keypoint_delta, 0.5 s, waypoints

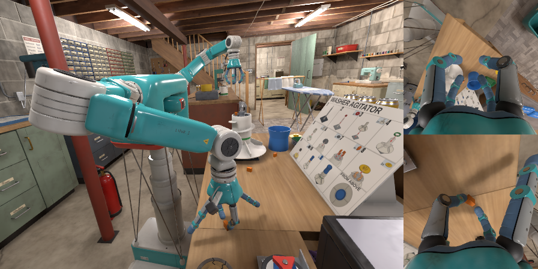R 36 355 380, 1 100 0, -38 0 93, 24, tips 0 -18 123, 96 0 109, 0 19 123, -96 0 109. L 192 45 1133, 0 100 0, 28 -1 96, 44, tips 0 29 123, 29 0 123, 0 -29 123, -29 0 123. Base. Camera 380, -2 30 95, 100 8 0

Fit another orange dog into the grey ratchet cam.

R500503500490500521508500478t500517493i496500503m500478489r504500504 L500500500502500504499500496t500500500i500500500m500500500r499500500 B500500500
